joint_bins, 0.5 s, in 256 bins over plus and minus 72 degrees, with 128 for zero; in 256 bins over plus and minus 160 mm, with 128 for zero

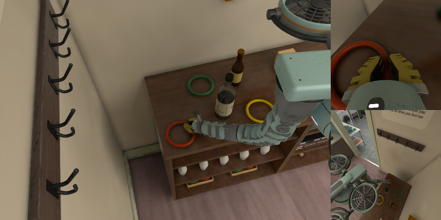R joints 21 1 9 14 147 4 60, 541 -284 18, 58 -57 -58, -70 -71 0, 11. Torso joints 953. Camera 617 496 1262, 3 -58 -81, -100 4 -7

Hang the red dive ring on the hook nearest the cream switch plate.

111 125 132 136 134 142 116 16 128
